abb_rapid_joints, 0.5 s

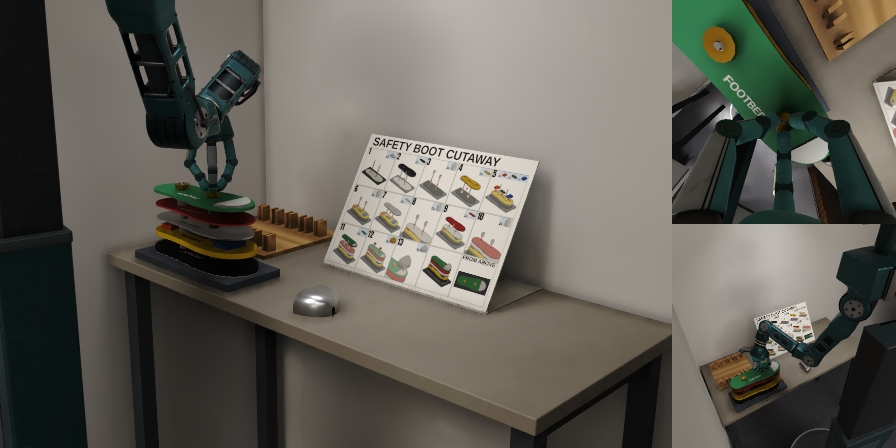R joints -38 18 93 41 -104 105, 348 300 247, 1 0 -100, 59 -81 1, 14, tips 0 -15 152, 14 8 152, -13 7 151. Torso joints 839. Base. Camera -418 -1321 662, 53 80 -27, 84 -55 0
MoveAbsJ [-38.3,17.7,92.7,41.1,-104.4,104.9], vmax, fine, tool0;
g_MoveTo 14.3;
Set_thumb [0.0,-15.3,151.9];
Set_index [14.3,8.2,152.4];
Set_middle [-12.6,7.3,150.9];
Set_torso [838.9];
Set_base [0.0,0.0,0.0];

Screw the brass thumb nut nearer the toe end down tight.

MoveAbsJ [-45.0,8.2,104.9,12.4,-75.3,162.2], vmax, fine, tool0;
g_MoveTo 0.0;
Set_thumb [0.0,-5.0,147.6];
Set_index [0.2,0.2,145.1];
Set_middle [-1.5,1.2,145.5];
